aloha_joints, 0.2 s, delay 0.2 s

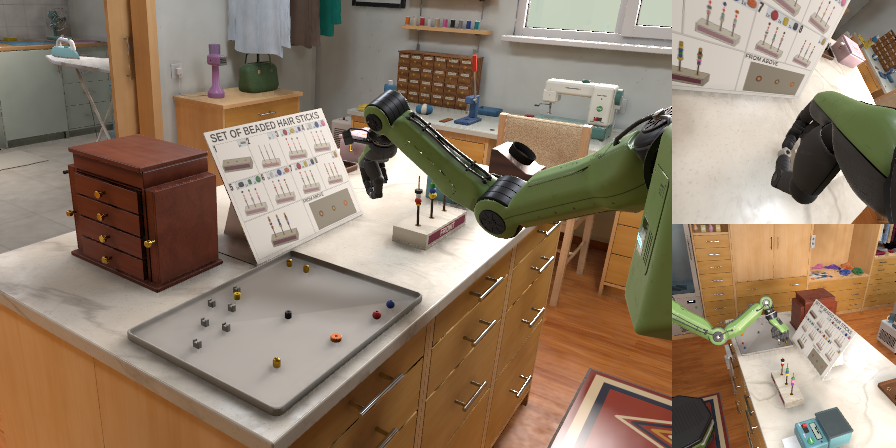R joints 45 36 77 -106 35, 562 -503 139, -17 1 -99, 50 -86 -9, 1, tips 18 34 106, 18 57 108, 6 45 65, -10 42 57. Torso joints 711. Base. Camera 279 697 551, 27 -89 -36, -95 -31 4
[0.789, 0.624, 1.343, -1.848, 0.607, 0.01, 0.018, 0.034, 0.106, 0.018, 0.057, 0.108, 0.006, 0.045, 0.065, -0.010, 0.042, 0.057, 0.711, 0.000, 0.000, 0.000]

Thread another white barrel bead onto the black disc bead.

[0.804, 0.782, 1.296, -1.899, 0.771, 0.00, 0.018, 0.038, 0.105, 0.019, 0.053, 0.106, 0.006, 0.045, 0.065, -0.010, 0.041, 0.058, 0.711, 0.000, 0.000, 0.000]
